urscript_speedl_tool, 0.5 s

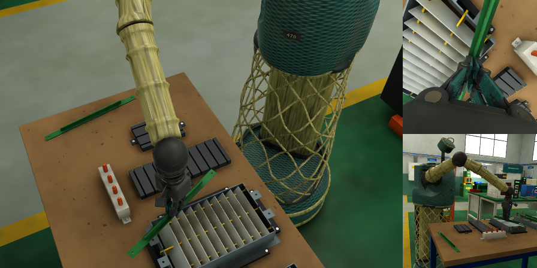R -72 1055 648, 0 100 1, -77 0 64, 3. Base. Camera 1166, 0 76 65, 100 0 0

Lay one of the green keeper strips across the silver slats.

speedl(in_tool([-0.040, -0.209, 0.014, -0.01, -0.01, 0.67]), a=5)
rq_move(255)
set_base([0.000, 0.000, 0.000])
